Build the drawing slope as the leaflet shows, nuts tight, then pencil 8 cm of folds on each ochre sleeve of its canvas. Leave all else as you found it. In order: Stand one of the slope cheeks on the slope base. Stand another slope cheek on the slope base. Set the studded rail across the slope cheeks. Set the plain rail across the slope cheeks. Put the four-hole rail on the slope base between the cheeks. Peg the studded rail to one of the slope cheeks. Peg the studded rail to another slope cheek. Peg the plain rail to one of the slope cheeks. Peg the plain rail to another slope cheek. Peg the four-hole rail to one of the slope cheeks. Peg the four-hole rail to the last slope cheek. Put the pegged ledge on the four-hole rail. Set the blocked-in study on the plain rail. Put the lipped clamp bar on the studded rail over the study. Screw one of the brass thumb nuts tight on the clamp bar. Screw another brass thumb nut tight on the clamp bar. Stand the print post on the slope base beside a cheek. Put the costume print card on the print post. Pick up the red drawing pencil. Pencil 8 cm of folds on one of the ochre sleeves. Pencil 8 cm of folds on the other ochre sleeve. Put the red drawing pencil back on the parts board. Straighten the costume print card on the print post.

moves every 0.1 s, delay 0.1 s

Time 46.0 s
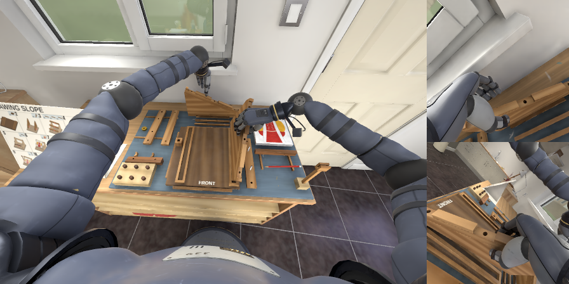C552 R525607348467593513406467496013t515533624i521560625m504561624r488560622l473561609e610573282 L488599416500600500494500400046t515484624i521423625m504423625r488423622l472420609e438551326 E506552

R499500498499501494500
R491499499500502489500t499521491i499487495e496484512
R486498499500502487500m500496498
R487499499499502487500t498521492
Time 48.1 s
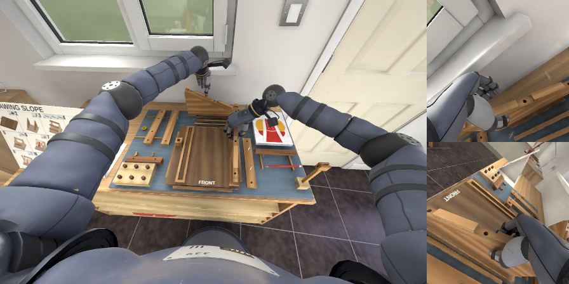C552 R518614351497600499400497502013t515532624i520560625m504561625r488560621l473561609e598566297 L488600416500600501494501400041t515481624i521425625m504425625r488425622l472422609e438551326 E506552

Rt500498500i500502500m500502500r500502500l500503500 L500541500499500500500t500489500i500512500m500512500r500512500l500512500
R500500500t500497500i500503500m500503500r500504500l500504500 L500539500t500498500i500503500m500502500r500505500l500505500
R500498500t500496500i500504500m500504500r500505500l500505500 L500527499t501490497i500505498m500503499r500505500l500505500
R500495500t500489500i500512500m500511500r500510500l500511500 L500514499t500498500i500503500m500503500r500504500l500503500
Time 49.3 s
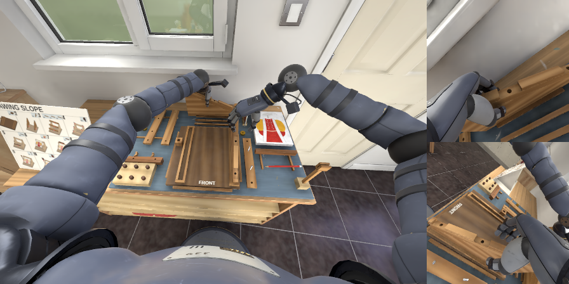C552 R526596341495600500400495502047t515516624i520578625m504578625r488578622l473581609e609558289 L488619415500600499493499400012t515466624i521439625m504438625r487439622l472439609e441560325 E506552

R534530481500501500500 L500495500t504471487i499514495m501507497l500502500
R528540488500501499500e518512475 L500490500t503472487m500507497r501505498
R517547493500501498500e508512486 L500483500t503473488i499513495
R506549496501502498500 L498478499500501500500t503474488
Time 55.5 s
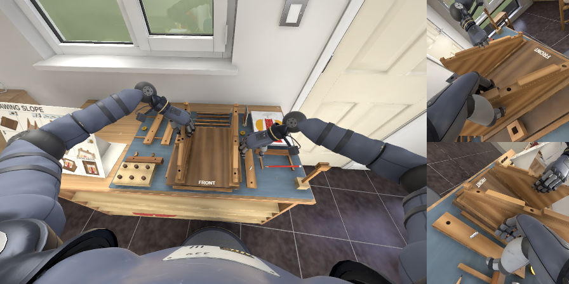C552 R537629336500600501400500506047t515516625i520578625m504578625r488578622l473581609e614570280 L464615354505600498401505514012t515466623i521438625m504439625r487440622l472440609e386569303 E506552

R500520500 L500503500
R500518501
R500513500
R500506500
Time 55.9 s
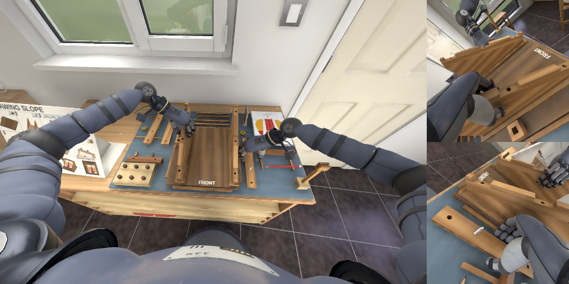C552 R537638336499600501400499507047t515516625i520578625m504578625r488578622l473581609e612574279 L464615354505600498401505514012t515466623i521438625m504439625r487440622l472440609e386569303 E506552

hold
hold
R499501500t500506500i501495500m500496500r500495500l500495500 L500502500t499487496i500507498m500503499r500502500
R498501500 L500500500t499500500i500501500m500501500r500501500
Ri500495500m500496500r500495500l500495500 Lt500501500i500498500m500498500r500498500l500498500
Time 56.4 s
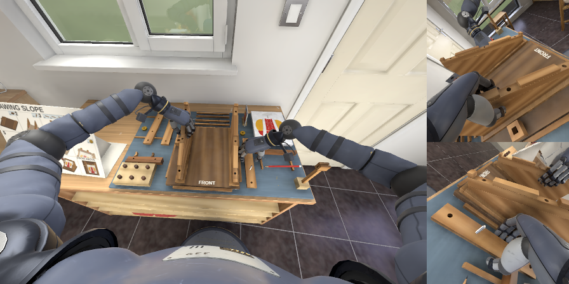C552 R537638336499600501400499507043t515517625i521576625m504575625r488576622l473578609e612574279 L464615354505600498401505514013t515466624i521438625m504439625r487440622l472440609e386569303 E506552

Rt500505500i500495500m500495500r500495500l499495500 L500500500t500502500i500497500m500497500r500497500l500497500
Rt500505500 L500499500t500503500i500496500m500496500r500495500l500495500e499495501
Rt501514497i500494499m500498499r500496500l500496500e500497502 L500496500t500509500i500492500m500492500r500490500l499488500e499495501
R500498500t503528492i499488497m500496498r500496499 L500488500t500518500i500484500m500485500r500487500l500484501e499495501
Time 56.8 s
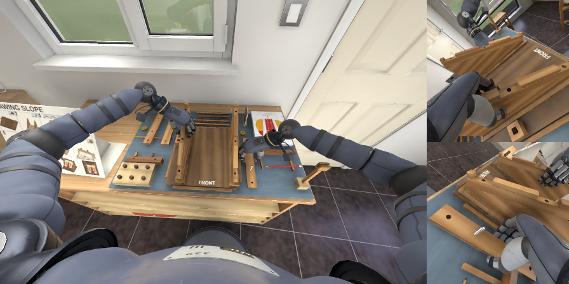C552 R537638336500600501400500507037t515519625i521571626m504571625r488571622l472572609e612573280 L464615354505600498401505514020t515470624i521434625m504435625r487436622l472436609e386567303 E506552

R500494500t503533489i499486496m500494498r500496499 L500479500t500520500i500482500m500483500r500482500l499480500e499493501
R500487500t502527492r500495499l500499500 L499467501i500488500m500486500l501486500e498486502
R500482500t500525493i500484496m500492498l500497500 L497461500t500507500i500494500r500491500l501491499
R500478500t500523493 L487462500500499500500
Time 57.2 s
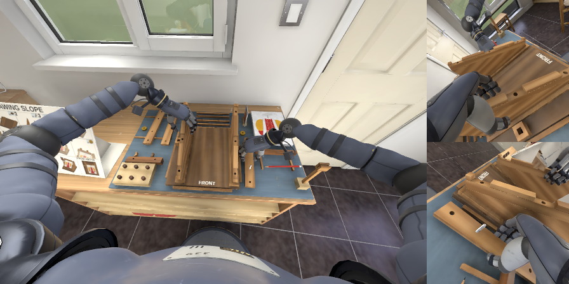C552 R536636336499600501400499507034t517523624i520572625m504572625r487571622l473571609e613572279 L464606354505600498401505514056t515489624i521417625m504418625r487419622l472416610e385564304 E506552

R500474501500501500500t499522494i500486497m500493498r501496499 L474470502500498500500
R502472503501508500500t499519495i500488497m501494498 L461486508500498500500
R504471506502515501500t498518496m501495499 L456504515500498500500
R506471509502518501500t498517496i500489498r500497499 L462521524501498501500
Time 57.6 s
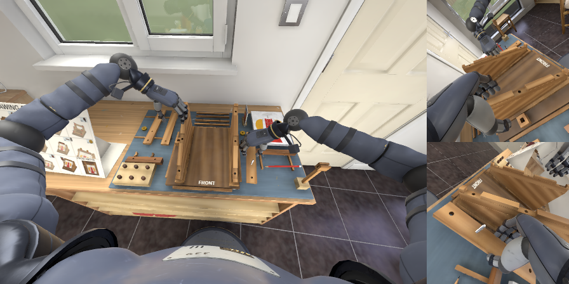C552 R537623337499600502401499515034t516522624i521572625m504571625r488571622l473568609e616566278 L450594357505600498401505511061t515491624i521415625m504415625r487415622l473412609e380559300 E506552

R507471511502518501500t498517496i500490498 L473532531501498502500
R504470512502518502500t499517496i500491498m500496499 L483537535500497502500
R500469512502519502500t499516496e505484498 L489539537500497502500e523509518
R493468511503519502500i500492498r501497499e502484502 L492539538501498503500e530508523
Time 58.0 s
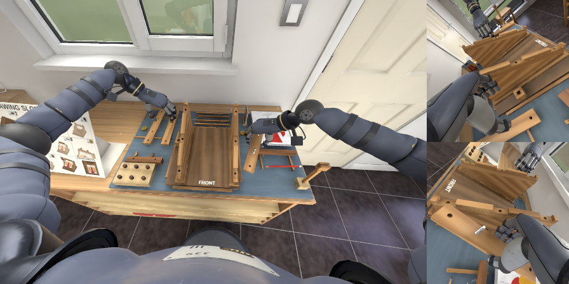C552 R539610342498600505409496542035t515521624i521571625m504571625r487571622l473568609e619560275 L439608370504600499400504507061t515491624i521415625m504415625r487415622l473412609e387564305 E506552

R487469509503518502500e498487506 L494538538501498503500e537509525
R480472508503518502500t500518496i499491498 L496537532e539509523
R475476508503518502500t500520496i499490498m500495499 L498532524501499502500
R471480508502519503500t500520495 L499519513
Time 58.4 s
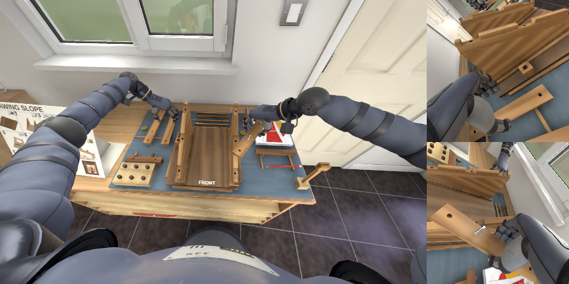C552 R532597346497599511424491565035t515521624i521571625m504571625r488571622l473568609e616555280 L437624385501600499400501505061t515491624i521415625m504415625r487415622l473412609e403567315 E506552

R468482509502519503500 L500506504
R467484511503518502500
R468486512503518502500t500518496
R469489514503519503500
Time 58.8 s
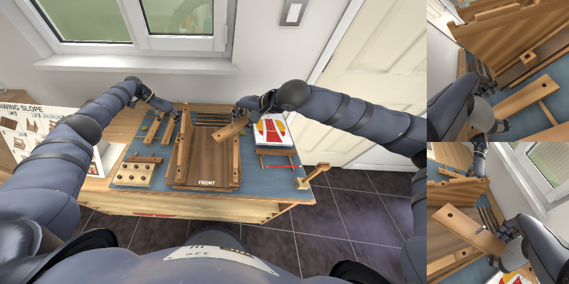C552 R519590351497599515446486583035t515522624i521571625m504572625r488571622l473568609e605554293 L436627387500600499400500505061t515491624i521415625m504415625r487415622l473412609e405568316 E506552

R469491515503519503500t500517496i500490498r500497499
R470493515502518503500
R470493515502518503500e461497523
R471494515503519502500r500498500e459496521
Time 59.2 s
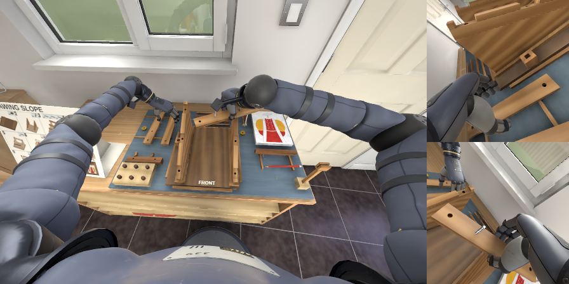C552 R506586358498598519472481594035t515521624i521571625m504572625r488571621l473568609e589554304 L436627387500600500400500505061t515491624i521415625m504415625r487415622l473412609e405568316 E506552

R473495515503519502500e455497519
R475499516502518502500e458498515
R478501515501517501500
R487501509501511501500
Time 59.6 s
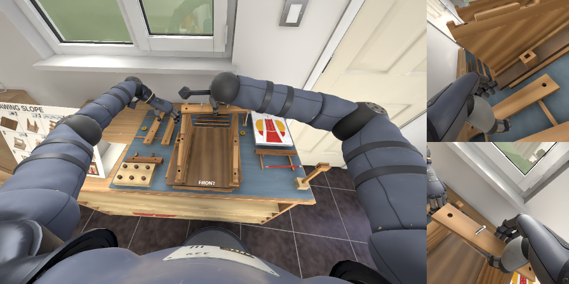C552 R495585365500597522496478597035t515522624i521571625m504572625r488572622l473568609e575554310 L437628387500600500400500505061t515491624i521415625m504415625r487415622l473412609e405568316 E506552

hold
R501499499
hold
hold
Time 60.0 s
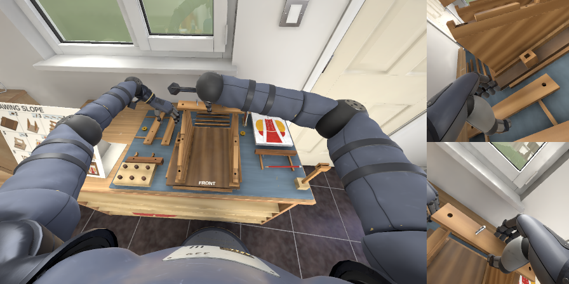C552 R492586367501597523506477597035t515522624i521571625m504572625r488572622l473568609e568554311 L436628387500600500400500505061t515491624i521415625m504415625r487415622l473412609e405568316 E506552

hold
R499500500t500516496i500491498r500497499 L500500500
R499500500
hold
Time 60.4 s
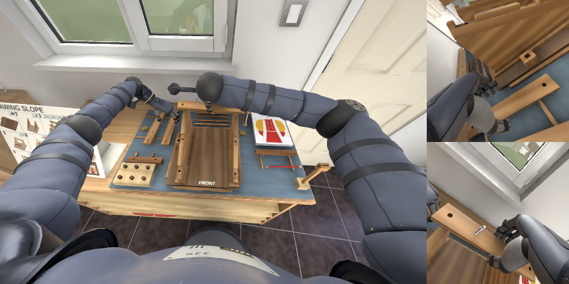C552 R492586367501597523506477597035t515521624i521571625m504572625r488572622l473568609e568554311 L437628387500600500400500505061t515491624i521415625m504415625r487415622l473412609e405568316 E506552

hold
R501505502500499499500t500519496i500490498
R502510504500499498500
R502513506500499499500
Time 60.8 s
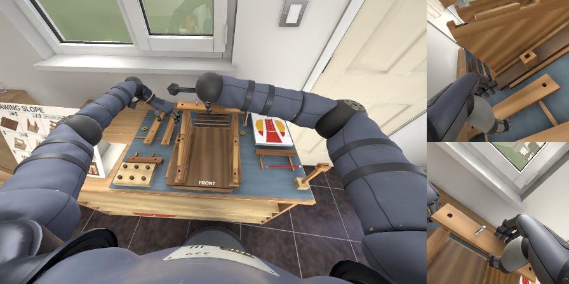C552 R492587368502597523505477597035t515521624i521571625m504571625r487571621l473568609e568555311 L437628387500600500400500505061t515491624i521415625m504415625r487415622l473412609e405568316 E506552

R501512507
R501507507
R500501506502500500500t500517496i499491498m500495498
R500502503507500500500
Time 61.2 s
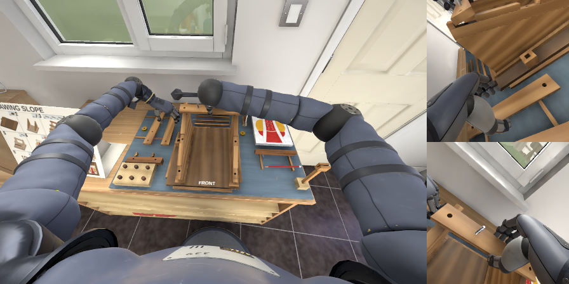C552 R492591371502597523504477597035t515521624i521571625m504571625r488571621l473568609e568557311 L437628387500600500400500505061t515491624i521415625m504415625r487415622l473412609e405568316 E506552

R500505500513500499500
R501506498514500499500e503505499
R500505498512500500500t500519496
R500503498
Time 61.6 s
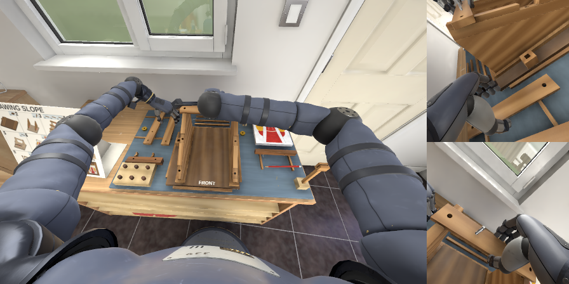C552 R492593371504592540504460592035t515521624i521571625m504571625r487571621l473568609e569559310 L437627387500600500400500505061t515491624i521415625m504415625r487415622l473412609e405568316 E506552

R500502499502500500500
hold
hold
hold
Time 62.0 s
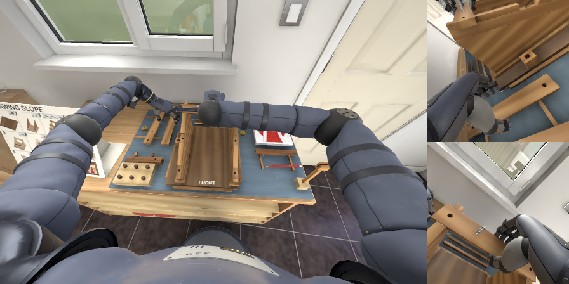C552 R492593371503590543504457590035t514521624i521571625m504571625r487571621l473568609e569559311 L437627387500600500400500505061t515491624i521415625m504415625r487415622l473412609e405568316 E506552

Rt500509498i500495499m500497499r500499500 L500514500500501500500t500490500i500509500m500508500r500508500l500508500
R501500499t500499500i500499500m500499500r500499500 L500527500501501500500t500487500i500513500m500512500r500512500l500512500
Rt500498500i500501500m500501500r500501500l500502500 L500525500t500487500i500512500m500512500r500512500l500511500
Rt500497500i500503500m500503500r500503500l500503500 L500514500t500498500i500501500m500501500r500505500
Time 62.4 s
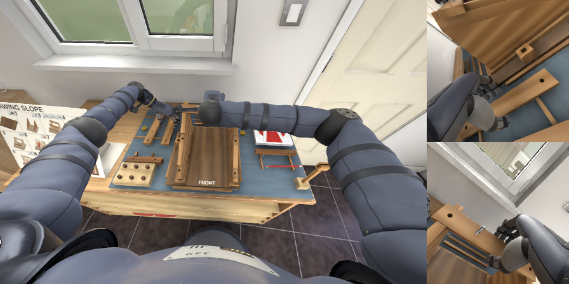C552 R492593371503590543504457590037t515520624i521572625m504572625r487572621l473568609e569559310 L437635387500600500400500506042t515482624i521425625m504424625r487424622l473422609e407570316 E506552

R500498499t500497500i500504500m500504500r500504500l500505500 L500505500t501486497i499506499m500502499r500504500l500504500
R500496498t500493500i500508500m500508500r500508500l500512500 Lt502472492i499514497m500506498r500505499
R499488495r500507500l500510500 Lt504461485i499521494m500511497r501507498l500503500
R499481491l500508500 Lt503464486i500521494r501508498
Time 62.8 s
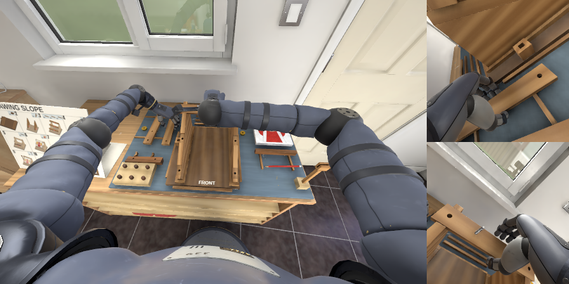C552 R492591370504590543504457590051t515514624i521580625m504580625r487579622l473579609e570558310 L437637387500600501400500506034t516476624i521427625m504427625r487427622l473427609e409572316 E506552

R499478490l500505500 Li500522494m500511497r501507498l500503500
R503479490499499499500r500501500e505487500 L500499499t502467488i500521495r500506499
R515483491496493499500e523487495 L500497499t501470490i499519495m500509498
R529488493493486499500e545488487 L500493500t500474491i499516496m500508498r500505499
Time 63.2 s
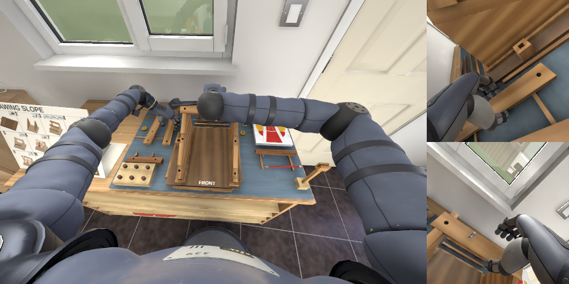C552 R495583365503591541499459591054t515512624i521581625m504581625r487581621l473584609e575554310 L437637387500600500400500506033t516476624i521427625m504427625r487428622l473430609e409572316 E506552

R539492492492483499500 L501487500t500477493i500514497m500506499
R543493491493483499500 L502480500t499480495i500512498r501504499
R543496490493482499500 L501471496500494502500t499483496i500511498m501505499
R543497490493482499500 L500461492500488504500t499484496r501503499
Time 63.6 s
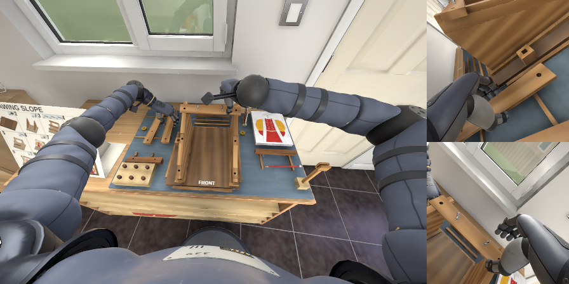C552 R509580362496595532478468592054t515512624i521581625m504581625r487581621l473584609e592551302 L437630387499600500400499504034t516477624i521427625m504427625r487428622l473430609e406570316 E506552

R543498489493482499500e545492464 L500456484500485504500t499484496i500510498m500504499e457480479
R543501487494482499500 L503455476501483503500
R542505485495482499500 L506459470501482503500t499482496
R538510482495481499500 L509462468501483502500t499481495i500511498m500505499
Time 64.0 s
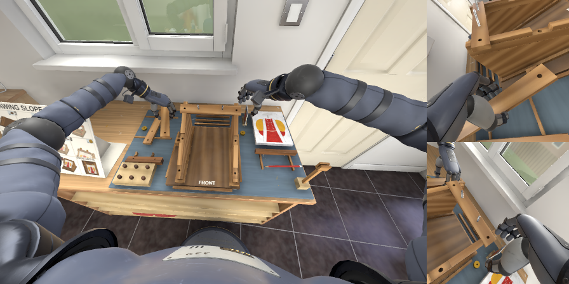C552 R530581355490598520450478584054t515512624i521581625m504581625r487581621l473584609e615549283 L437609378492600501403492477035t516478624i521427625m504427625r488428622l473430609e384560304 E506552

R533514479496481498500 L513465468502483500500t499480495
R528516477497481498500 L517467470503482500500
R525515476497481499500 L522470473503482499500t500481495
R525514477498481499500 L527472477503483499500
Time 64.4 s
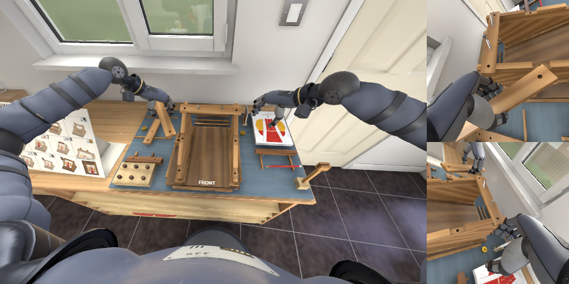C552 R543587345488599512427483567054t515512624i521581625m504581625r487581621l473584609e624551269 L444595365491600503413494452034t515477624i521428625m504427625r488428622l473430609e375555295 E506552

R524515479498481498500 L532477481503483498500
R520514482499482498500 L535481485503483497500
R511508490499489499500 L536486487504483497500e508493511
R504503497499496499500 L536491486504483497500
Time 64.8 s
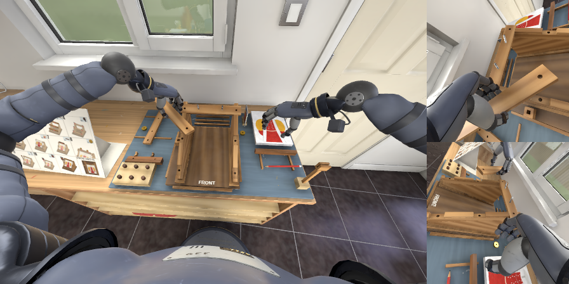C552 R551592337487599507413485548054t515512624i521581625m504581625r487581621l473584609e627554262 L459587357493600507428500431034t515477624i521428625m504427625r488428622l473430609e376552297 E506552

L535496485504483497500
L534501484504483496500
L533505482504483496500
L531509481504483496500
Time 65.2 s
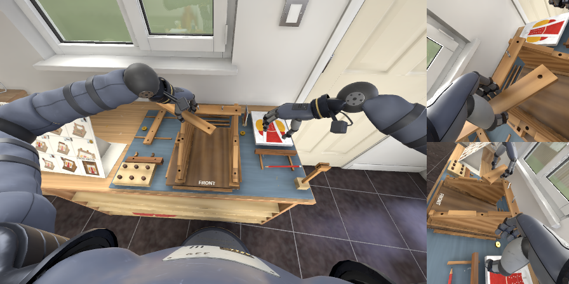C552 R552593337488599507413486547054t515512624i521581625m504581625r487581621l473584609e627554262 L474587350496599512448508415034t515477624i521428625m504427625r488428622l473430609e385553306 E506552

L529511481505483496500r500502500
L527512481505484495500
L525514481504484495500e535511520
L523515482504483495500
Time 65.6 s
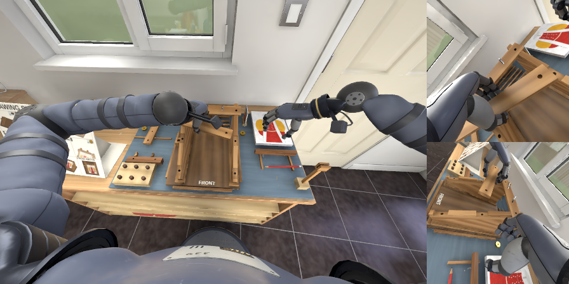C552 R552592337488599507413486547054t515512624i521581625m504581625r487581621l473584609e627554262 L486592342499598518472517406034t515477624i521428625m504427625r488427622l473430609e399558315 E506552

L520519485504483495500
L517520489503485495500
L509513494501491497500
hold
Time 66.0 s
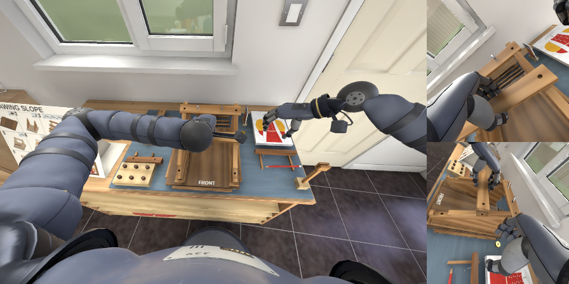C552 R551592337488599507413486547054t515512624i521581625m504581625r487581621l473584609e627554262 L493599337502597522493522403034t515477624i521428625m504427625r488427622l473430609e411566319 E506552

hold
L500499500
hold
hold
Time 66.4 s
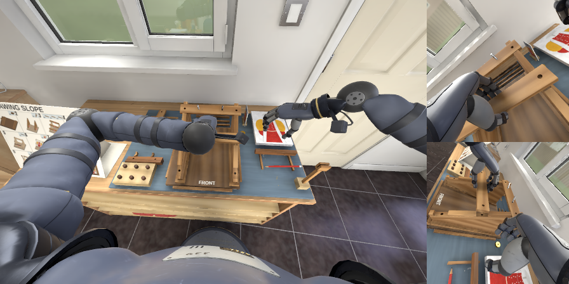C552 R552592337488599507413486547054t515512624i521581625m504581625r487581621l473584609e627554262 L493599337502597522493522403034t515477624i521428625m504427625r488427622l473430609e412566319 E506552

hold
R501500500
hold
hold
hold
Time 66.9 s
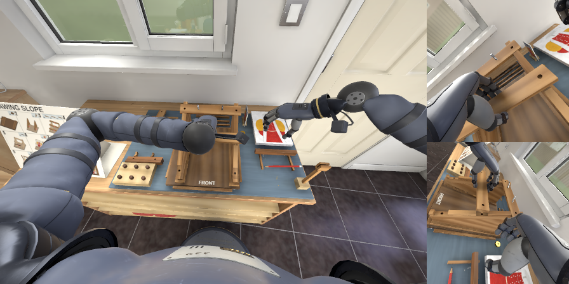C552 R552592337488599507413486547054t515512624i521581625m504581625r487581621l473584609e627554262 L493599337502598522493522403034t515477624i521428625m504427625r488427622l473430609e412566319 E506552

Ri500502500
Rt500495501i501508501m500504501r500494499l500498500
Rt500486500i502513501m501512501r501474488l502482498
Rt500480499i502519499m502520500r502462468l505461484
Rt501481498i502517498m502520500r502468452l506458462
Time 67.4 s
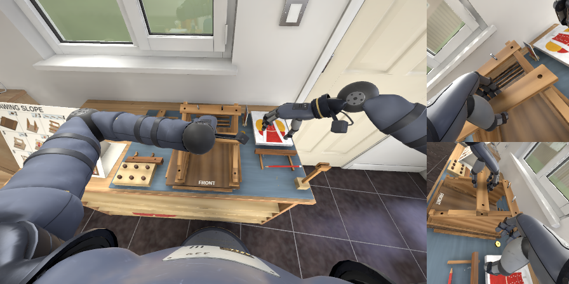C552 R552592337488599507413486547072t515503625i522592626m504589626r488564615l474573609e627554262 L493599337502598522493522403034t515477624i521428625m504427625r488427622l473430609e412566319 E506552

Rm502514499r502484462l504476456
Rl501493468
hold
Rr500501495l500500495
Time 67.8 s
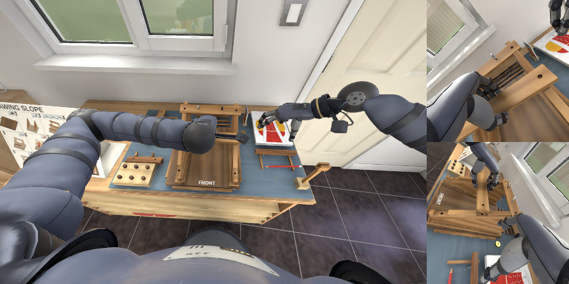C552 R552592337488599507413486547096t515488623i524606624m507606625r490539571l479539562e627554262 L493599337502598522493522403034t515477624i521428625m504427625r488427622l473430609e412566319 E506552

L500504501
L499510503500500501500
Rr500500499 L499513505
L500514506
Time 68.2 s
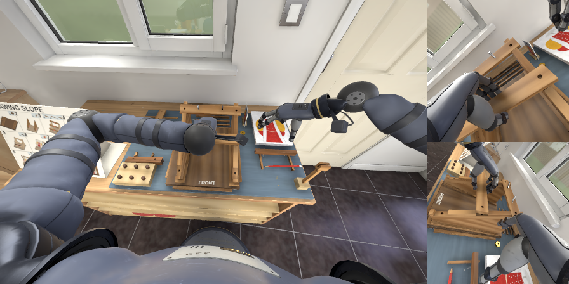C552 R552592337488599507413486547096t515487623i524606624m507607625r490541567l478539560e627554262 L493602338501598522493522403034t515477624i521428625m504427625r488427622l473430609e411567319 E506552

L500511507
L500503507
L500501505504500500500e500496501
L499504501511500500500
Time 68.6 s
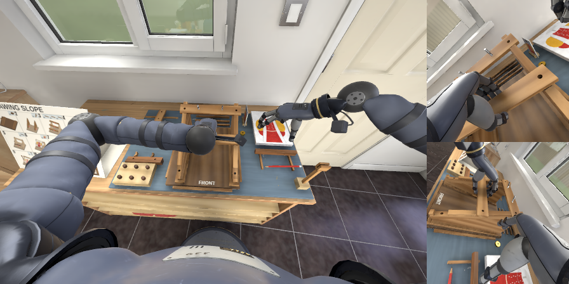C552 R552592338488599507413486547096t515488623i524606624m507607625r490540566l478539560e627554262 L493606341501597524493524403034t515478624i521428625m504428625r488428622l473430609e411568318 E506552

L500505500515500499500
L500506499513500499500
L500505499509500499500t501481496i500509498m501504499r499502500
L500503499
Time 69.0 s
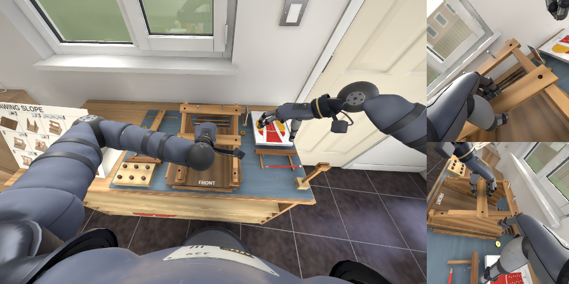C552 R552592337488599507413486547096t515488623i524606624m507607625r490540566l478539560e627554262 L493608342502591541493541409034t515478624i521429625m504428625r488428622l473430609e412570318 E506552

L500503500
R500501500
hold
hold
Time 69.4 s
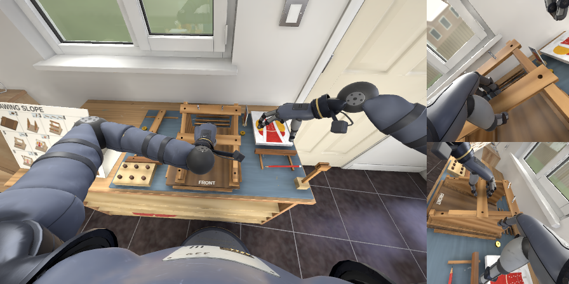C552 R552593337488599507413486547096t515488623i524606624m507607625r490540566l478539560e627554262 L493608342502591542494543410034t515478624i521428625m505427625r487427622l473430609e412571318 E506552

hold
L500502500t501491498i500505499m500503499r500502500
L500501500t501500500i500501500m500501500r500501500
Lt500502500i500499500m500499500r500498500l500498500
L500500499t500503500i500497500m500497500r500497500l500497500
Lt500503500i500496500m500496500r500495500l500495500
L500496498t500508500i500492500m500492500r500491499l500488500
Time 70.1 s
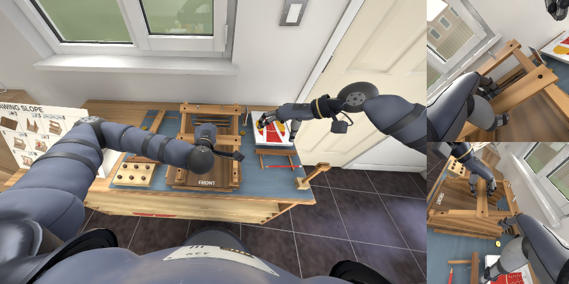C552 R552593337488599507413486547096t515488623i524606624m507607625r490540566l478539560e627554262 L493608341502591542493542410040t515481624i521425626m504425625r487425622l473428609e412571318 E506552

L500489495t500510500i500490500m500491500r501489499l500488500
L500482491r501492499l500491500
L499479490i500496500r501497500l500496500e505490504
L496479492500499500500l500497500e501488504
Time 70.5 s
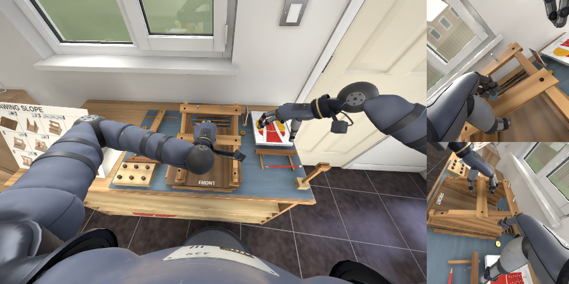C552 R552593337488599507413486547096t515488623i524606624m507607625r490540566l478539560e627554262 L493602339502591542493542410059t515490624i521415626m504416625r487414621l473415609e413569319 E506552

L483482505498493498500
L468485519495487495500
L458489526493484494500
L454491529493484494500e465490484
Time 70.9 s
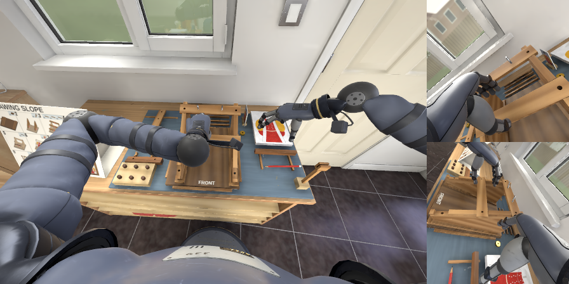C552 R552593337488599507413486547096t515488623i524606624m507607625r490540566l478539560e627554262 L483595343501593538507538408060t515491624i521415626m504416625r488415622l473413609e403566316 E506552

L453492530493484495500e467489483
L453493530493483496500e470492483
L454496529493483496500e477492485
L454498529493483496500
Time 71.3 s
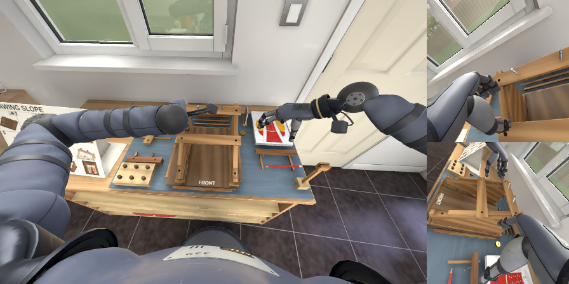C552 R552593337488599507413486547096t515488623i524606624m507607625r490540566l478539560e627554262 L463592355500596527533525409060t515491624i521415626m504416625r488415622l473413609e390562308 E506552

L455503529493482497500
L457510528493482498500
L461516526494482498500
L465521524495482498500
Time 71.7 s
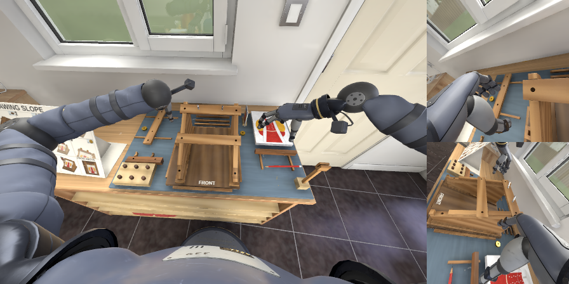C552 R552593337488599507413486547096t515488623i524606624m507607625r490540566l478539560e627554262 L444595368499599516558514419060t515491624i521415626m504416625r488415622l473413609e386562305 E506552

L468523523495482499500e503504502
L470524522495481499500e507503505
L473524520496481499500
R500500500 L475524518497482499500
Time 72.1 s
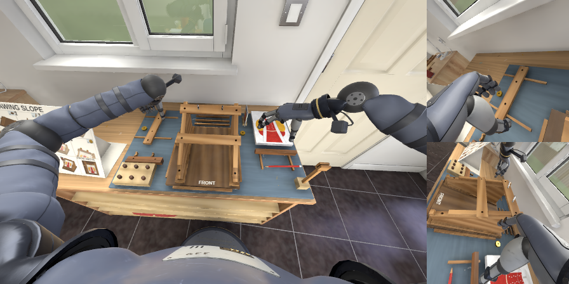C552 R552593337488599507413486547096t515488623i524606624m507607625r490540566l478539560e627554262 L430605378498600507578506438060t515491624i521415626m504416625r488415622l473413609e389564307 E506552

L477524517497482499500
L479524516497481499500
L482525514498481500500
L484526512499481500500
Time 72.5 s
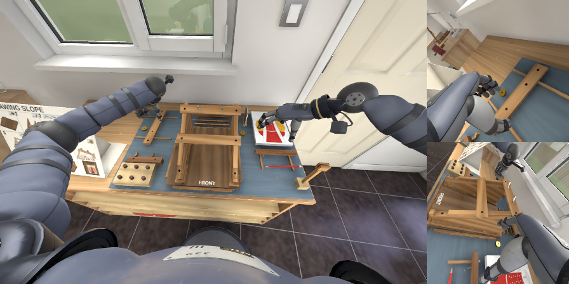C552 R552593337488599507413486547096t515488623i524606624m507607625r490540566l478539560e627554262 L421615384499600502591502459060t515491624i521415626m504416625r488415622l473413609e394567309 E506552

L488527510499481499500
L492526506499482499500
L496516503500489500500
hold
